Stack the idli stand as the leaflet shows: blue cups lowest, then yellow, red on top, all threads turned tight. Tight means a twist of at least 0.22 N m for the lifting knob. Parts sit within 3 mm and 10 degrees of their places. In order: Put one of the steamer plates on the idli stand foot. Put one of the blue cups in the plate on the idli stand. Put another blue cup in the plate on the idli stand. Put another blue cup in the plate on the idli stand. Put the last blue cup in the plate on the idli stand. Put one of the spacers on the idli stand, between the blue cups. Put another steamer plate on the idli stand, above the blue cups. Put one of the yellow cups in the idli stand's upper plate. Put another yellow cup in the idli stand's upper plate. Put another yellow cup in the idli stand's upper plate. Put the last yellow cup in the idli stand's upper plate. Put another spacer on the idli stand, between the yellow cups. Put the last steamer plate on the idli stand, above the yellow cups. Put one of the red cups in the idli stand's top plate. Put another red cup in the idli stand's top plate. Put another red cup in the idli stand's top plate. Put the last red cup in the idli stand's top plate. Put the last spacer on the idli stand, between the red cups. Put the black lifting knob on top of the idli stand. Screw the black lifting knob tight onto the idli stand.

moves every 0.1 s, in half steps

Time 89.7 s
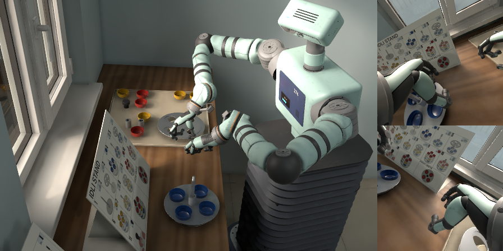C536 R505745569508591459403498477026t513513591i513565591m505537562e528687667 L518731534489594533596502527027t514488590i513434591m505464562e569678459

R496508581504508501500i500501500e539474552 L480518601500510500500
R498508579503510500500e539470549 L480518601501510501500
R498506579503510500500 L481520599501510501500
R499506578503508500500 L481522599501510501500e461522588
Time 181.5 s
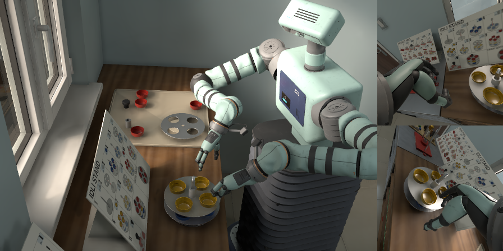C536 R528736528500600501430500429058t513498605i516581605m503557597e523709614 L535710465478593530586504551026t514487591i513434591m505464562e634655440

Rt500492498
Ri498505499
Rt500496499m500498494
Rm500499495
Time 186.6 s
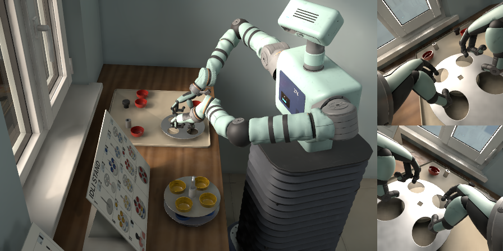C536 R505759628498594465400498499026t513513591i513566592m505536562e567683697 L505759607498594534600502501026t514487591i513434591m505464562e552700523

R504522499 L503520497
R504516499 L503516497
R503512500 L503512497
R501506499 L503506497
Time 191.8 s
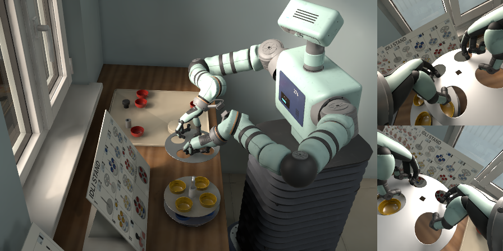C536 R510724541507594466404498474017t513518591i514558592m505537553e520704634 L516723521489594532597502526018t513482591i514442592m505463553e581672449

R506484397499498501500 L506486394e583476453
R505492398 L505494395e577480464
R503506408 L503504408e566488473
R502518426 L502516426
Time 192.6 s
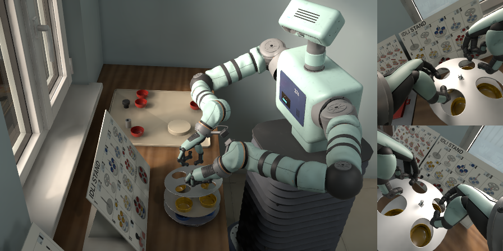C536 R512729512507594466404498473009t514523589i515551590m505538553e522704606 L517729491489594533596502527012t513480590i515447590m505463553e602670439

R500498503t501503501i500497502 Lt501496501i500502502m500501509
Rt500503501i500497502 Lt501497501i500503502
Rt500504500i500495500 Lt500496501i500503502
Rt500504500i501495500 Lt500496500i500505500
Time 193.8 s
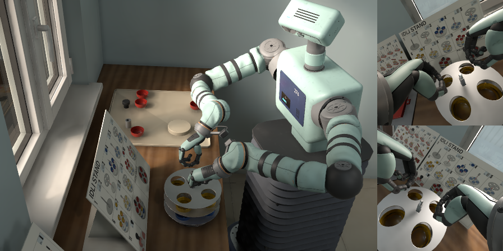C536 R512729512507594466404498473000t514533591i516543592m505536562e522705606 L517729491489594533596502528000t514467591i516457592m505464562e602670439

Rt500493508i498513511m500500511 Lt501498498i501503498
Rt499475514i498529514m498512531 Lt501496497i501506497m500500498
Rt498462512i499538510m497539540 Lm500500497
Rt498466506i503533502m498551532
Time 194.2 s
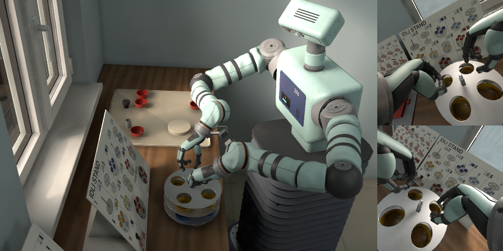C536 R512729512507594466404498473030t513514605i514569607m504545591e522705606 L517729491489594533596502528000t515466591i516458591m506464560e602670439

Rt500476499i504519498m500544514 Lm500500497
Rt500488497i503508498 Li501504497m500500497
Rm501509499 Lt501496497i501503497
Rt500497499 Lm500500497
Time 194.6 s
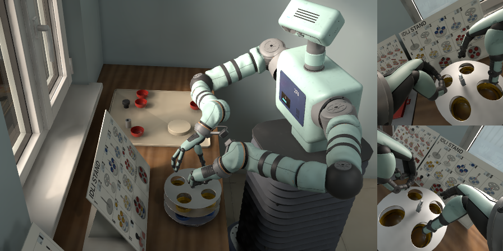C536 R512729512507594466404498473080t513491604i517588604m503588605e522705606 L517729491489594533596502528000t515466590i516458591m506463557e602670439

Lt500499499i500501499
Lm500499498
R500494506t500507501i500497501m500497500 L503494500t500500499i500500499m500499500
R493486518500498500500t500509501i500492501m500491500 L504482487t500505501i500494501m500500502
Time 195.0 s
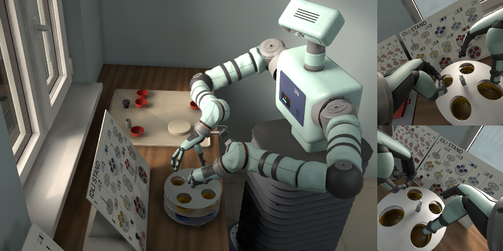C536 R511729512507594466404498473080t513491603i517588604m504589605e522704607 L518728491489594533596502528000t514467590i516457591m506463555e603670439

R483480537500496500500t500509501i500490501m500489500 L508470472t499514502i498483502m500502503
R468490561500496500500i501495500m500495500 L514462452t498519501i497477501m500500505
R457504581501496499500t500501500 L516458435t498518500i497480500m500500505
R456514588501494499500t500506500i500499500m500499500 L516458426t499511499i498489499m500499505
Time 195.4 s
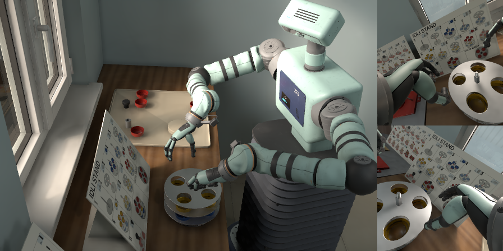C536 R503728526509594467405498469069t513499604i518580605m504581605e520704619 L520720478489594533596502528024t513486591i513435592m506463560e611664438

R454520587501494501500t500501500m500498500 L516458423
R453522588503494500500t500505500i500497500 L516460423
R453522588501494499500t500498500i500499500 L516464426
R453522588500494500500 L514470440t500499500i500501500
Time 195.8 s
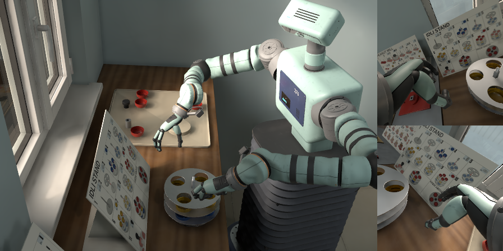C536 R492733545510594468406498465064t513502604i518578605m504579605e522706638 L524713462489594533596502528028t513488591i513433592m506463563e622659438

R453522588501494501500i500501500 L510476459
R453522588503494500500 L505484480
R454522587501494499500
R453520585500494500500
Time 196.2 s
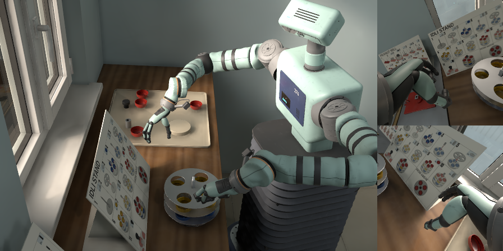C536 R481739564512594470408499460066t513500604i518578605m504579605e527705654 L525710458489594533596502528027t513487591i513434592m506463563e625658438

R454520587501494501500 L503498503
R454522587503494500500
R454522587501494499500
R453520588500494500500
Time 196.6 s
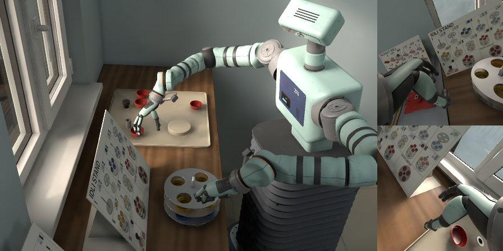C536 R470744583514595471410499456066t513500604i518578605m504579605e531703664 L525710458489594533596502528027t513487591i513434592m506463563e625658438

R454522587501496501500
R454524584503496500500
R458526580503496500500
R468526561501496501500
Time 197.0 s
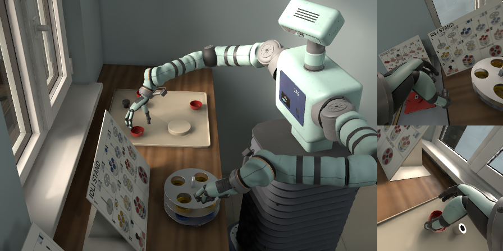C536 R460750600515595472412500453066t513500604i518578605m504579605e533703667 L525710458489594533596502528027t513487591i513434592m506463563e625658438

R479526541501496501500
R490516521
R499502507
R501496501500500500500
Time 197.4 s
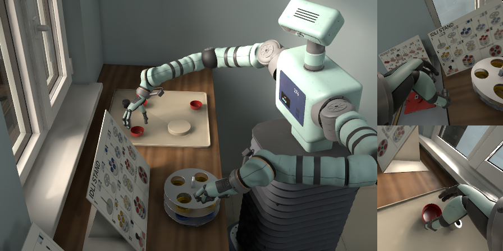C536 R458753604515595473413500451066t513500604i518578605m504579605e534705666 L525710458489594533596502528027t513487591i513434592m506463563e625658438

R503496500
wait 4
R501498501
L503498503
R501496501
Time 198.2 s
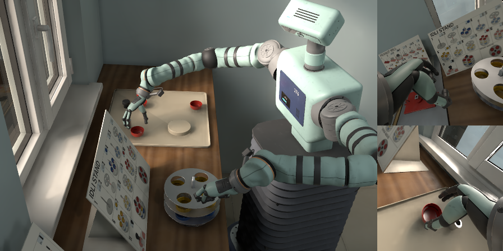C536 R458753604515595473413500451066t513500604i518578605m504579605e534705666 L525711458489594533596502528027t513487591i513434592m506463563e625658438

hold
L501496501
hold
R501506501
R503520500
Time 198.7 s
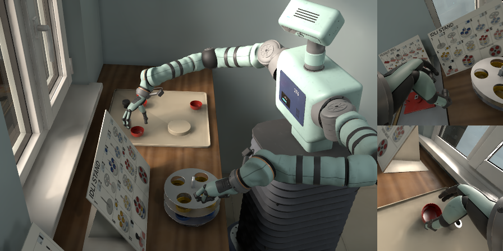C536 R458753604515595473413500451066t513500604i518578605m504579605e534705666 L525710458489594533596502528027t513487591i513434592m506463563e625658438

R503530500
R501530501
R501522501t500505500i500496500m500495500
R503510500
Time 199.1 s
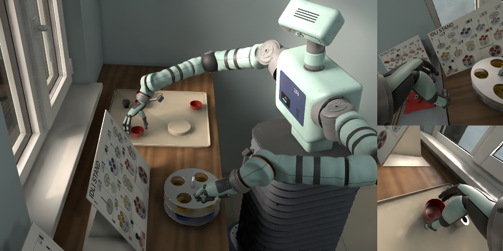C536 R458760604515595473413500451066t513500604i518578605m504579605e534709664 L525711458489594533596502528027t513487591i513434592m506463563e625658438

Rt500505500i500496500m500495500
Rt500505500i500496500m500495500
Rt500505500i500496500m500495500
Ri500496500
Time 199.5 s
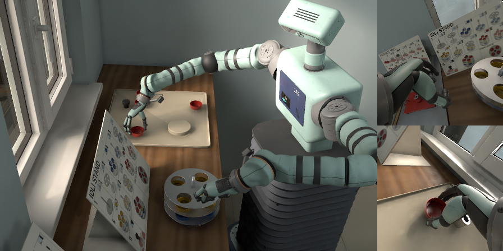C536 R458761604515595473413500451053t513507604i518573605m504572605e534709664 L525710458489594533596502528027t513487591i513434592m506463563e625658438

R501494501t500502500i500499500m500499500
R501492501t500507500i500496500m500498500
R501478501t500513499i500493500m500497499
R503456500t500514499i500492500m500496499
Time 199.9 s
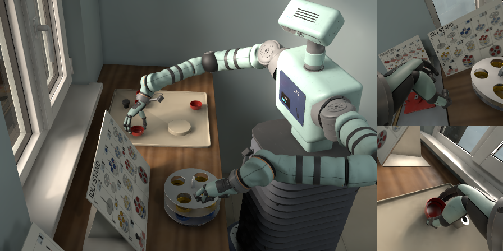C536 R458759604515595473413500451050t513508605i518571605m504571605e534708665 L525711458489594533596502528027t513487591i513434592m506463563e625658438

R507432490t501514498i500491499m500494499
R513414476i500490499m500493499
R521416453
R531432432500498500500t501513499i499492500
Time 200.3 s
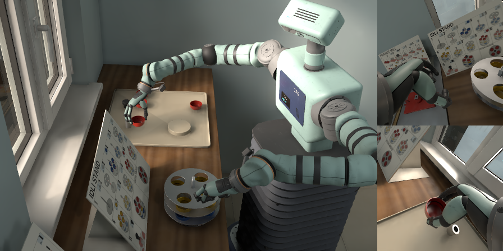C536 R460743598515595473413500451049t513509604i518570605m504570605e532700667 L525710458489594533596502528027t513487591i513434592m506463563e625658438

R536450418t501512500i499493500m500495500
R540468408t501510500i499494500m500496500
R542478403499498499500i500495500
R542480403t500512499i500494499
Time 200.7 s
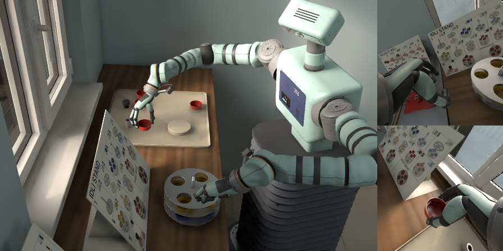C536 R468736582515595474413500451049t513508605i518570605m503570605e528698661 L525711458489594533596502528027t513487591i513434592m506463563e625658438

R543478405500498500500t500514498i500492499m500495499
R543480405t500515498
R542480403499498501500m500494499
R542478403t500512499m500495499
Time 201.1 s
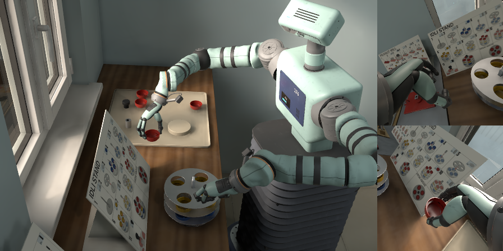C536 R478732558515595474414500449049t513509604i518571605m503570605e522699649 L525711458489594533596502528027t513487591i513434592m506463563e625658438

R543480405500498500500t500510499i499494500m500496499
R543480405t500509499
R542480406t500508500i500495500
R542480406497498500500t500509500i500495500
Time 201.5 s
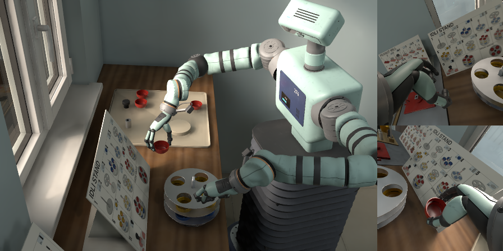C536 R487728536516595474414500449049t513508604i517571605m503570605e518698632 L525711458489594533596502528027t513487591i513434592m506463563e625658438

R542478406t500510500i500494500
R542478406500498500500t500512499i500493500
R542478406t501515499i499492500m501495500
R543480408499498501500t501515498i499491499
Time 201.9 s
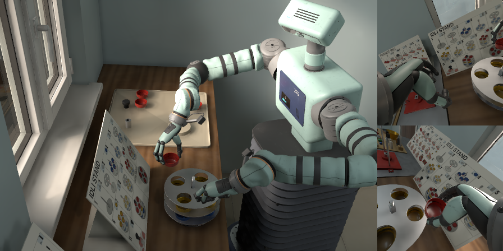C536 R497724515517595475415501447049t513508605i518570605m503570605e518695612 L525711458489594533596502528027t513487591i513434592m506463563e625658438

R543486408m501494499
R542494409
R535510422499498501500t500514499i500492500
R525530443t500512499i500493500m500495499
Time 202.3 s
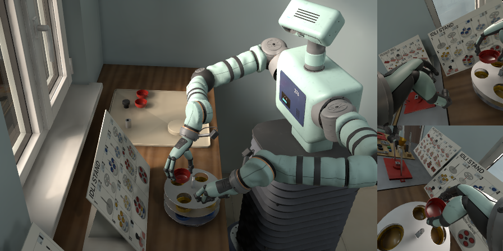C536 R506724495517595475416501446049t513508604i517570605m504570605e523693593 L525711458489594533596502528027t513487591i513434592m506463563e625658438

R517542466t500511500i500494500m500496500
R508546486t500510500i500495500
R503534497
R501514501t501514498i499492499m500495499
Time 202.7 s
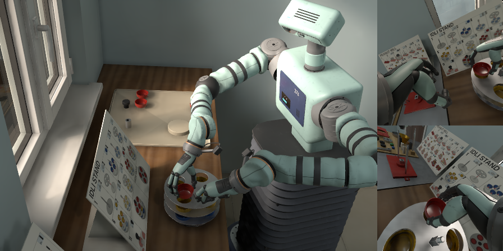C536 R508733490517595474416500446049t513508605i518571606m504570606e527697589 L525711458489594533596502528027t513487591i513434592m506463563e625658438

Rt501515498i499491499m500494499
hold
R501496504
Rt501513499i500493500m501495499
Rt500511499i500494500
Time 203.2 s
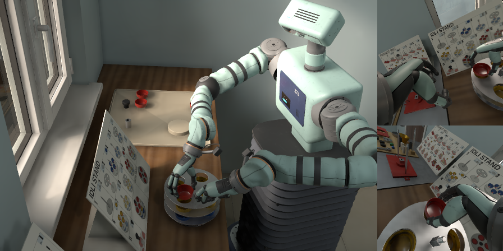C536 R508734490516595474416500446049t513509605i517570605m503570605e527698589 L525711458489594533596502528027t513487591i513434592m506463563e625658438

Rt500510499m501496499
hold
hold
Rt501512499i499493499m500495499
